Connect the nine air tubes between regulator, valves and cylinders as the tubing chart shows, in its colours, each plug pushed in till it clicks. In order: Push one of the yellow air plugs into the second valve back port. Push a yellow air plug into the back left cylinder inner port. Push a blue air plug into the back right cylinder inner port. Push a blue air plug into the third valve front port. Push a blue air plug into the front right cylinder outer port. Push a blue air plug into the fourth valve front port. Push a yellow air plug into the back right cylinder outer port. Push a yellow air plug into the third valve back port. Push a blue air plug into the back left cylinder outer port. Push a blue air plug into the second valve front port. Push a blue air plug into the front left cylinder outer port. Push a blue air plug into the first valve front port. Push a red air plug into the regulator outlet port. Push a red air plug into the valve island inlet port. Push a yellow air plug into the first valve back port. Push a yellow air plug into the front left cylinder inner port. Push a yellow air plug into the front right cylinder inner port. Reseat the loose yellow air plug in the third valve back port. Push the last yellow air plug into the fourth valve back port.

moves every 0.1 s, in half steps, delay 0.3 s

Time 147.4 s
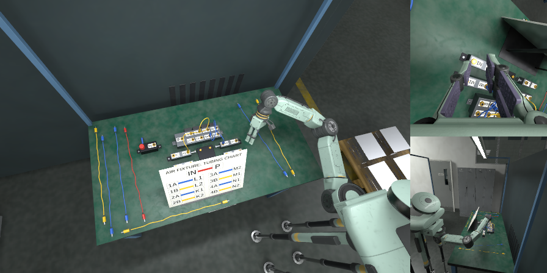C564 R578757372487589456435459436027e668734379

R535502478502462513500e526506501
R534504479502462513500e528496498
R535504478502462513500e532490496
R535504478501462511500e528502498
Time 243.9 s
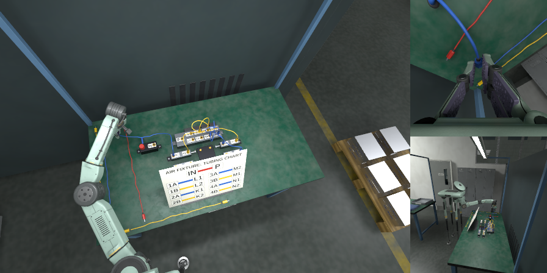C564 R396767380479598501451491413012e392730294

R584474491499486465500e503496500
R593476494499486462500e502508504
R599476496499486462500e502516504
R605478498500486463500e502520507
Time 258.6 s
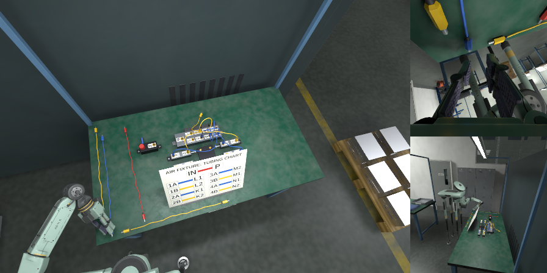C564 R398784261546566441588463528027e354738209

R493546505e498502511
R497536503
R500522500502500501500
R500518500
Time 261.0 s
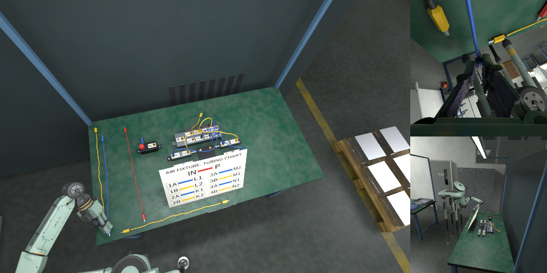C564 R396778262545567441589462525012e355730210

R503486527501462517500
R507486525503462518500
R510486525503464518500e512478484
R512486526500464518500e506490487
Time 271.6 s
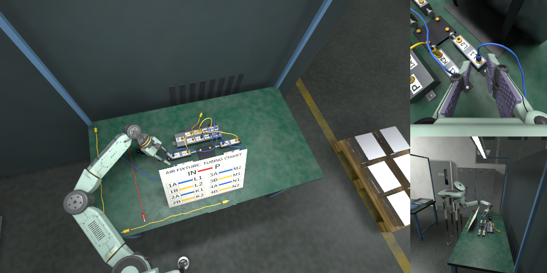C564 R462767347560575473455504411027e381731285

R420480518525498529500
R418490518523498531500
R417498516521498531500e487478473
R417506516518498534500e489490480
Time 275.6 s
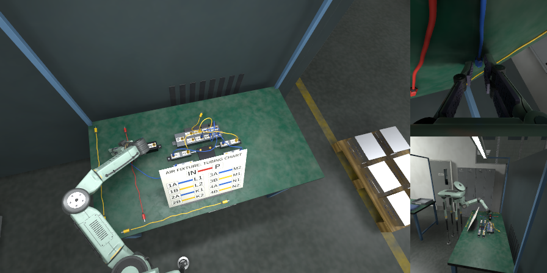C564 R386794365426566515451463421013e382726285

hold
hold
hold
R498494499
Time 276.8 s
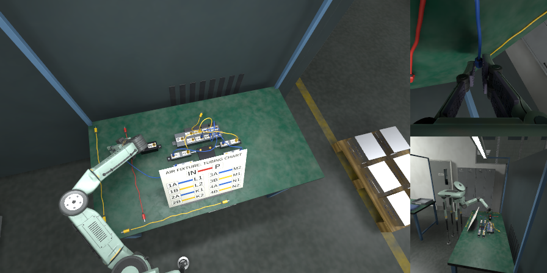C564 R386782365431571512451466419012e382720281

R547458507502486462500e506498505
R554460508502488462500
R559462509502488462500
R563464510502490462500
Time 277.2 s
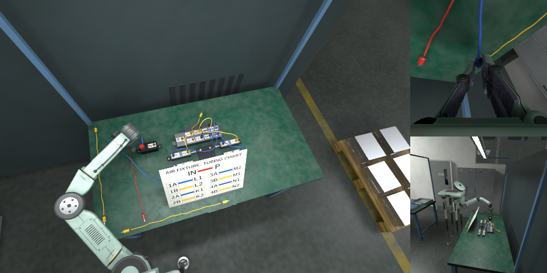C564 R393771365451587506454480414012e382719281

R566466510503490460500
R569468509503492460500e506508511
R575468512501492459500e511508515
R580468514501494459500e514510517
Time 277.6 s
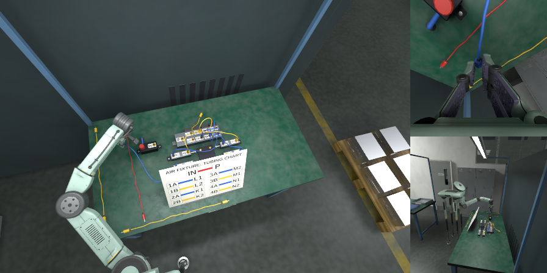C564 R406763367477597504457493410012e384720283

R588470515501496459500e516516522
R595474516500496460500e519520524
R601474519497496460500e525522527
R606478521496498462500e532522530
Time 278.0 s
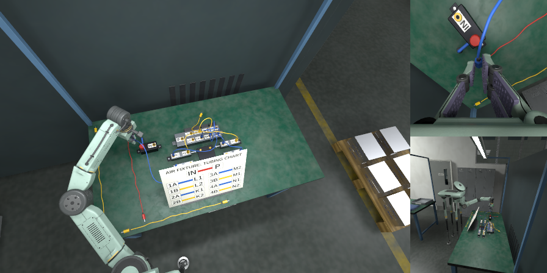C564 R422756369506600504462506408012e387723287

R614480522494498461500e539524537
R618486523492498464500e548524539
R617490525492500467500e554522539
R617498525489500470500
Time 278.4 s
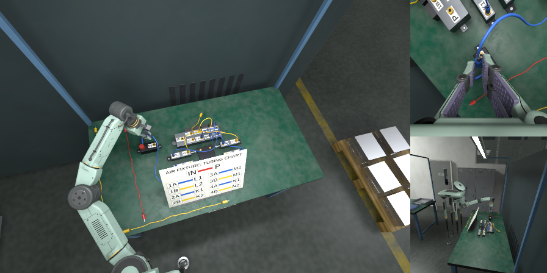C564 R443751373533594503467514407012e394727294

R617508525487498473500
R614522528486498477500
R607538527486498480500
R590560525485498481500
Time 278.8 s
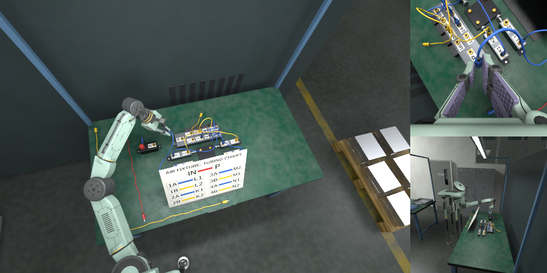C564 R468750378554584496471514405012e407732303

R570578524482498484500
R538576517486498488500e538540514
R518564510491498492500
R502534504
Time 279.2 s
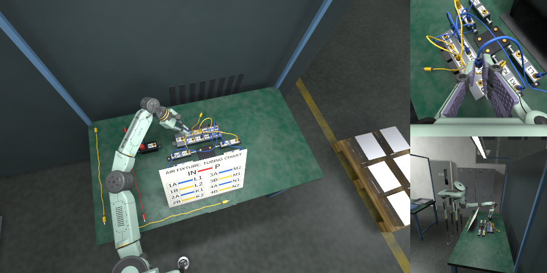C564 R488759383565575487473507404012e423740309

hold
hold
hold
hold
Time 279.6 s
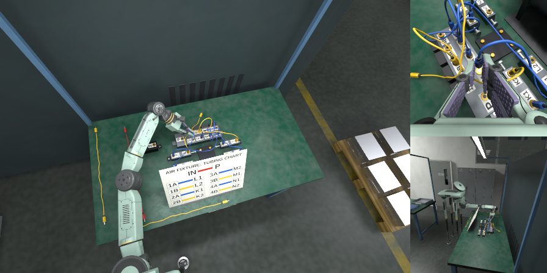C564 R492770385569570483474502403012e425745310

R501522498498500499500
R503542497
R501544498
R500530500
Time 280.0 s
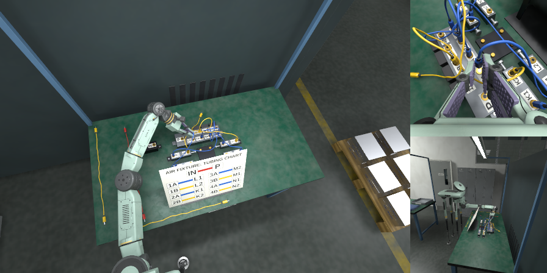C564 R492770385569571483474502403012e425746310

R499520502
R500516500
R500516500
R500516500500500500500
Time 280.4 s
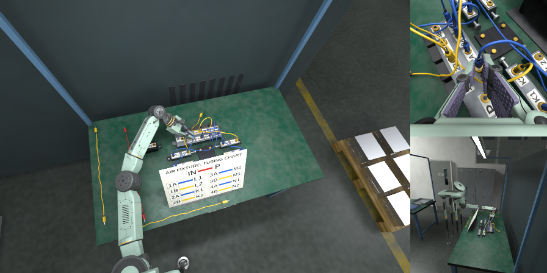C564 R492777385569570483474502403012e424750310

R500514500
R500512500
hold
R500508500
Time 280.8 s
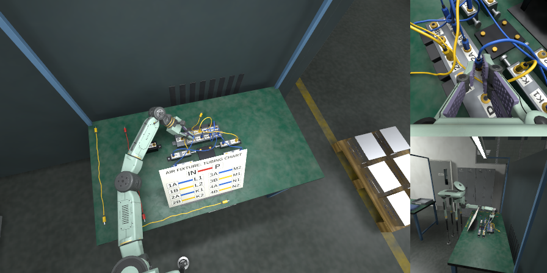C564 R492780385570570483474502403012e423752310

hold
R500512500
R500518500
R500524500
R500528500
R500528500
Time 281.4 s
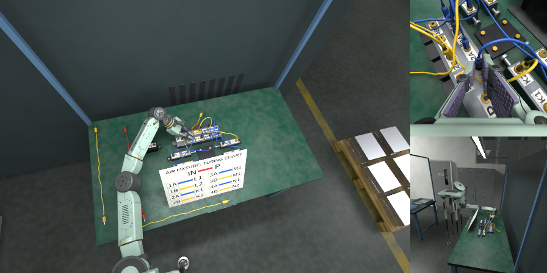C564 R492780385570569483474503403012e423752310

hold
hold
R500514500
R500506500
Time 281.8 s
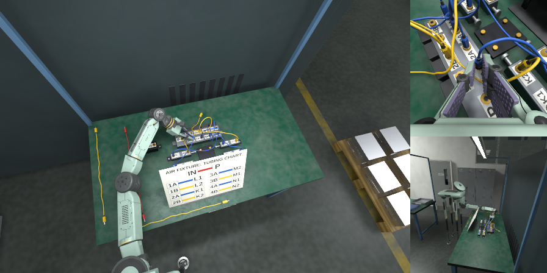C564 R492782385571569483474503403012e422753310

R500502500
R500496500
hold
hold
R499496502500500500512
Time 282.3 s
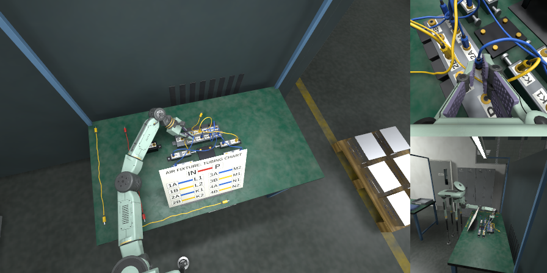C564 R492782385570570483474502403012e423753310

hold
hold
hold
hold
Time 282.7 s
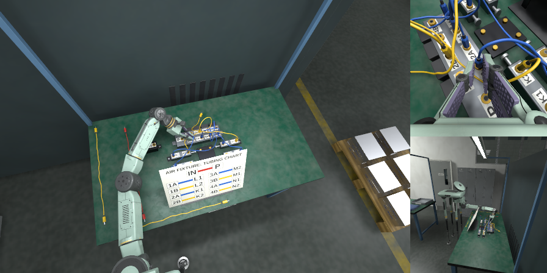C564 R492781385569570483474502403019e423752310

hold
R490490502
R480476504500500500503
R467456508e501468498
R462440507502500501500e501456498
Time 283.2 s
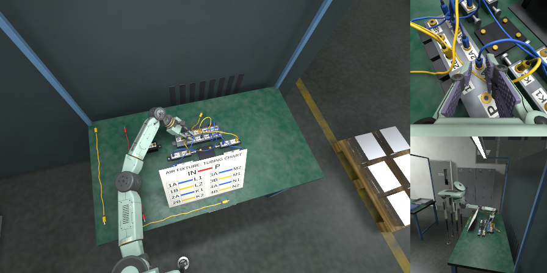C564 R492780385569570483474502403024e423752310

R473426492512506508500e483450496
R487422475524512515500e459450486
R477426475530516521500
R455430485531514519500
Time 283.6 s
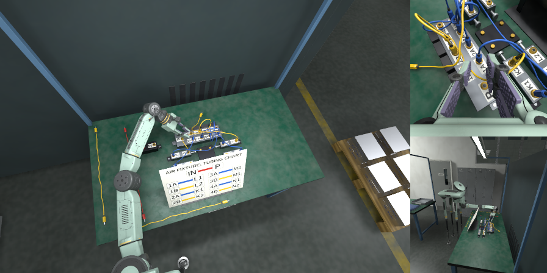C564 R485769386568572484473504404027e422744310

R437440496530514518500
R424448502531514519500
R414456507531512522500
R406460514531512522500e457460470
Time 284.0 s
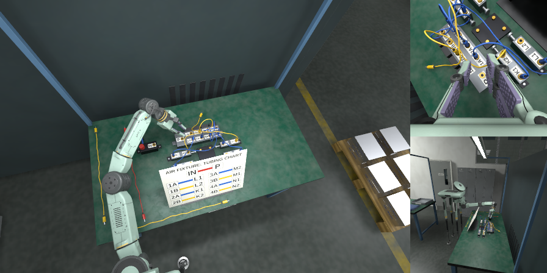C564 R477754382556583495462521410027e413734305

R399468516531512522500e456464472
R396476519528510522500e458472472
R391484522526510525500e464474471
R387490523523510531500e471478475
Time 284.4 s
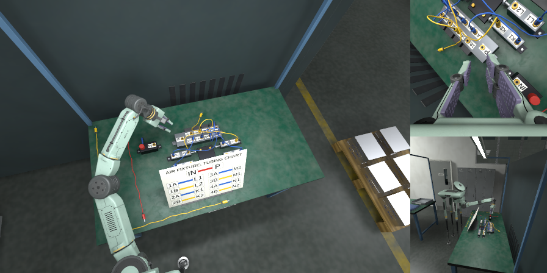C564 R460747384544589509451532419027e406728301

R391498525521510534500e477484480
R397506524518510534500e482488484
R402514524515510534500e485490487
R412520522511510536500e488494487
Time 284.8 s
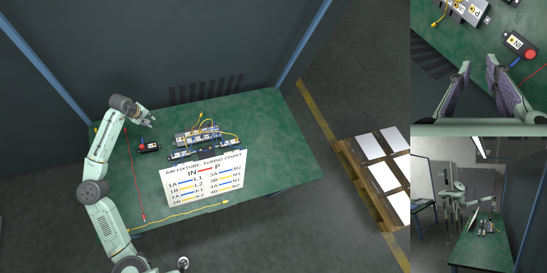C564 R435744389525594524437535431027e397722294

R419526520510510538500e487496491
R429532518510512538500e482502490
R436540516508512536500e481506489
R443544514508512536500
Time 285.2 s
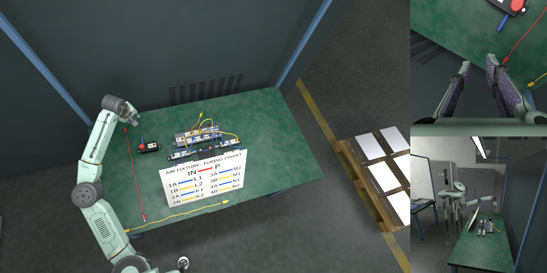C564 R416747394503595532424523439027e394721292

R450548512508514536500
R457550510508514536500
R467556508508514536500
R473558506507514535500e479510484
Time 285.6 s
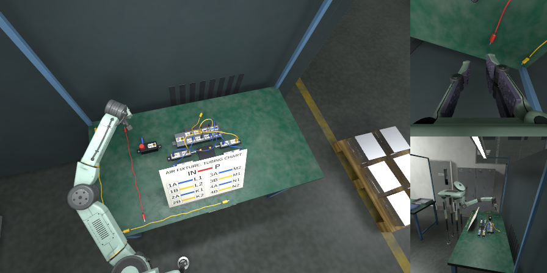C564 R403756397482591538415505448027e390722289

R480562501508516533500e478508483
R484562500510518535500e479510487
R491564498510518535500e481514489
R496560499509518532500e487514494
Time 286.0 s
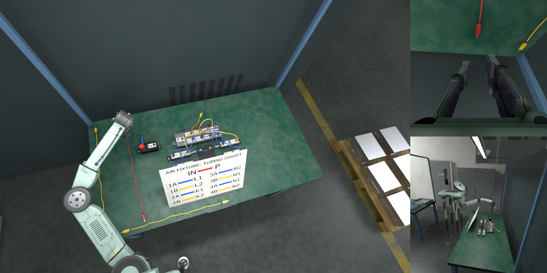C564 R398767398466583545411488456027e386725287

R500550497507516525500e490514496
R501538496504512520500e494508498
R500518497
R501506498
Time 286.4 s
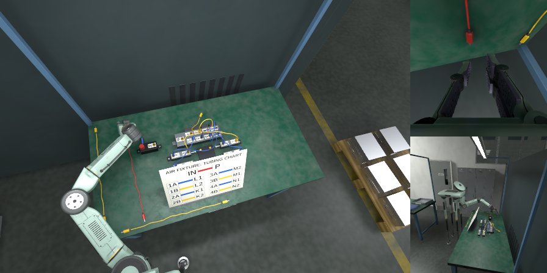C564 R396781398453568556412467467027e382728285

R500500500500500500500
R500500500
hold
R500504500
R500526500499502502500
R500548503497504503500
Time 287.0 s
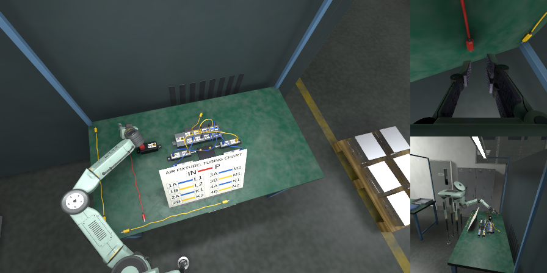C564 R396783398452566558412463469027e382728284

R500548503
R500536500
R500522500e502508504
R500518500e502502501
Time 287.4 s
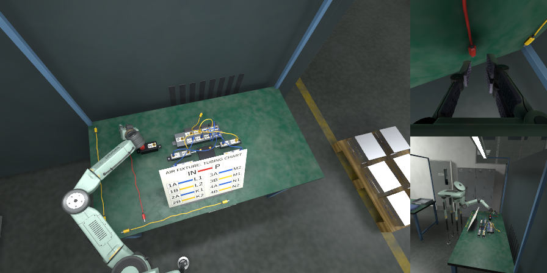C564 R396790398452566558412462471027e381732286

hold
hold
hold
R498510499498500499473
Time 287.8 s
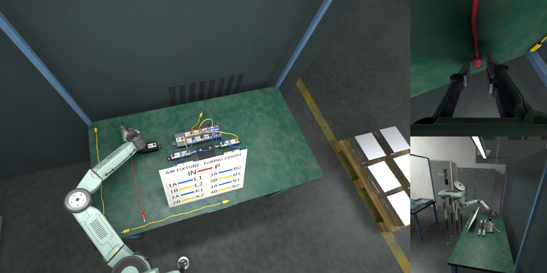C564 R396793398452565559412462471026e382733286

hold
hold
hold
hold
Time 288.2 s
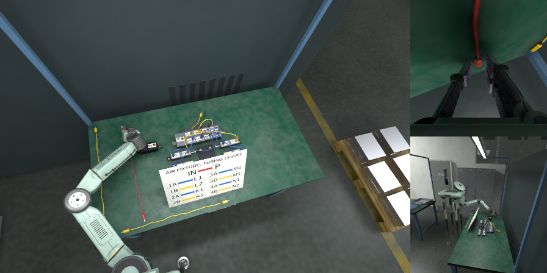C564 R397793398453565559412463471023e381733286

hold
hold
hold
hold
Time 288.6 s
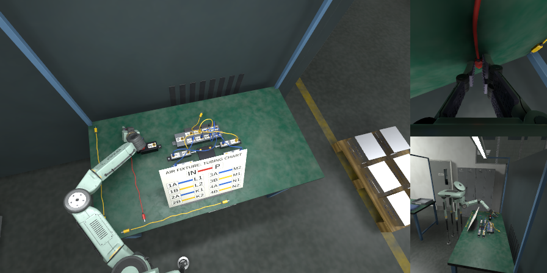C564 R396794398453566559412463471012e381733286

hold
R497494500
R498482499
R498460499
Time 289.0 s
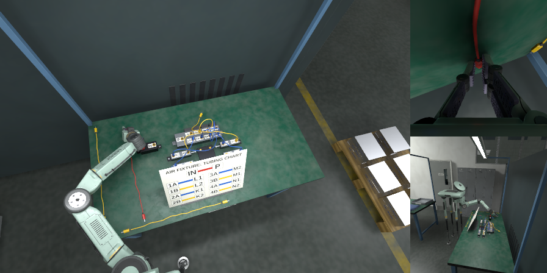C564 R396794398453566559412462471012e381733286

R500442500
R499422502e507458492
R500414500498496499500e511454494
R501426496495488490500e517466504
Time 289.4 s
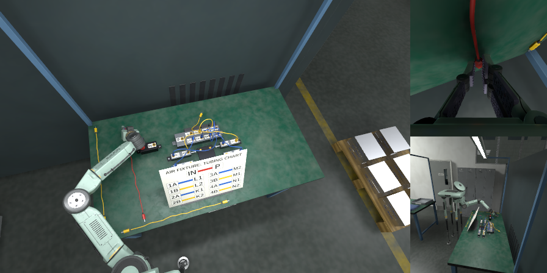C564 R396790398453566558412463471012e381732285

R502448494493478481500e521482513
R504468493493472478500
R507468492494470476500
R509468489493470475500
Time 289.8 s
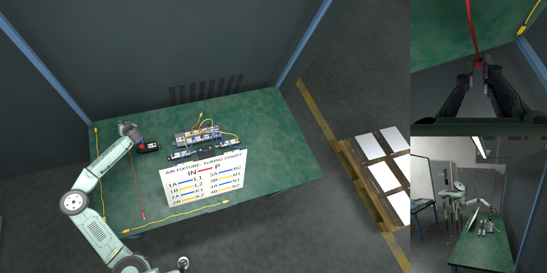C564 R396773397453570554412466467012e384723285

R511470488493472475500
R513474488493472475500
R517474486494472473500
R519478485494470473500
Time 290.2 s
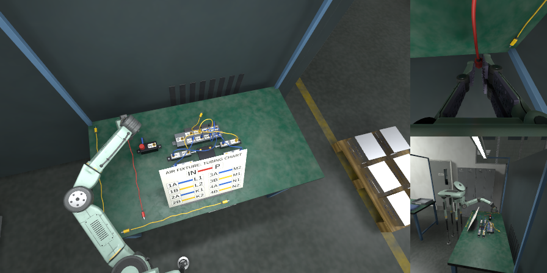C564 R398766395456580540416480450012e389722288

R520480483495470475500e519492511
R523484483495472475500e515492507
R526484483495474472500e510496504
R526490483495474472500
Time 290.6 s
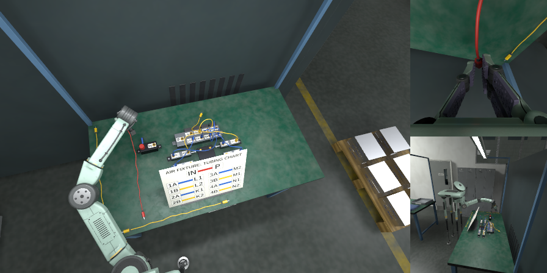C564 R401761392465589528426492434012e393722291

R527492481495472472500
R530494481492472472500
R530496481494474471500
R531500482494474471500
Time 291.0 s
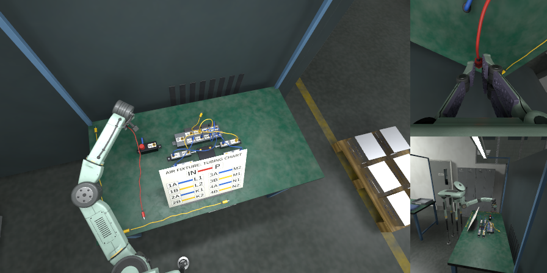C564 R407758389479596520440503420012e394721292

R530502481494474471500
R531502482494474471500
R530504481494474471500
R529508482494476471500e481516494
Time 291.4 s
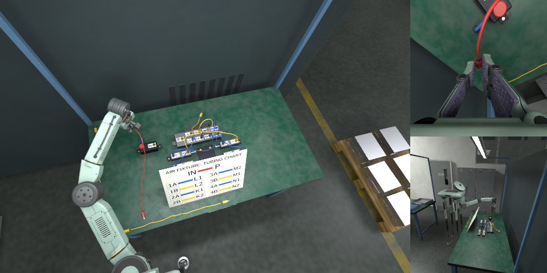C564 R412757385493599514455509411012e394723293

R529508482492476469500e478518489
R530510484492476469500
R530510484495476469500
R530512484495476469500
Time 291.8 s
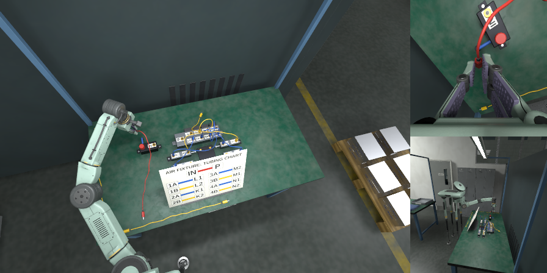C564 R419759381514598510477513403012e390727291

R527514484495476469500
R529516485496476468500
R530516484498476466500
R527516484498478466500e461546469
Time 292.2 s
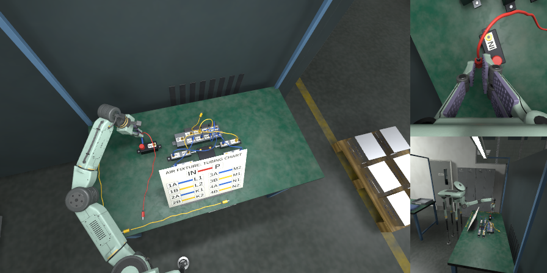C564 R426761377534594510497512401012e383734288

R527518487499478467500
R526520488501476469500
R525522490502478470500
R519518490501482474500
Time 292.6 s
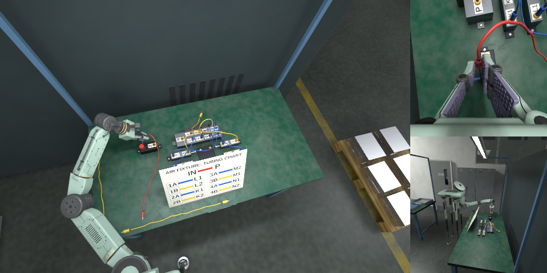C564 R431764374550585515515509401012e377742283

R515514495501486480500
R508508497
R501504498500498497500
hold
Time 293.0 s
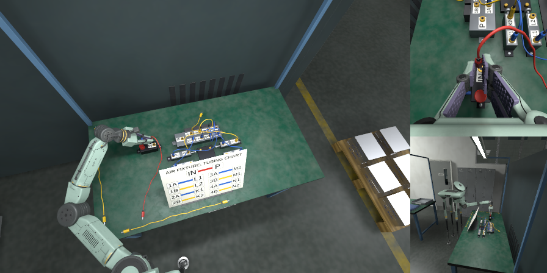C564 R436768372565572525533504406012e370755275

hold
R500522500
R500542500498498499500
R500544500
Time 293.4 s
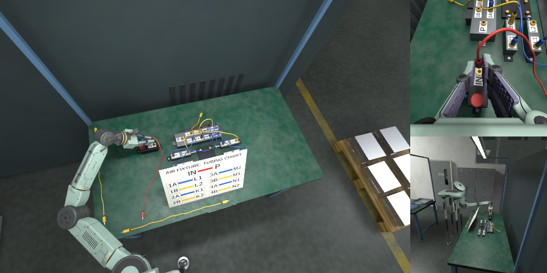C564 R437769372566570527535503406012e369756275

R500530500
R500520500e498506496
R500518500e497500495
R500516500e498506496
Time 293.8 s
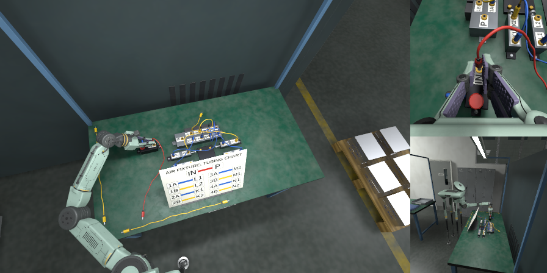C564 R437776372566570527536502407012e369761274

R500516500e500510497
R500516500
hold
hold
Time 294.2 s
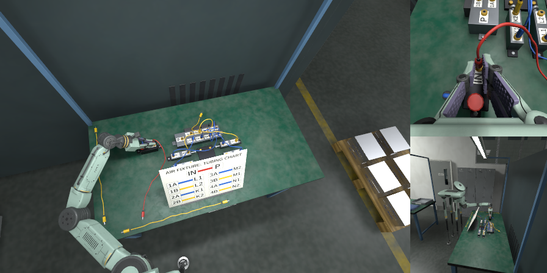C564 R437779372567570527535502407012e369762273

R500514500
R500520500
R500526500
R502530501
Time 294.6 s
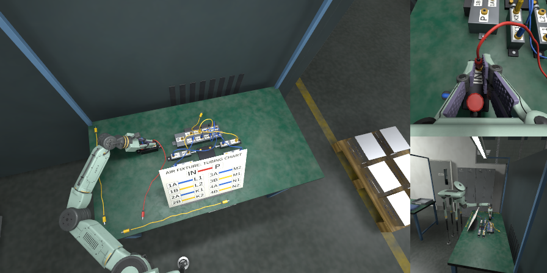C564 R437779372567569527536503407012e369762273

hold
R502522501
hold
hold
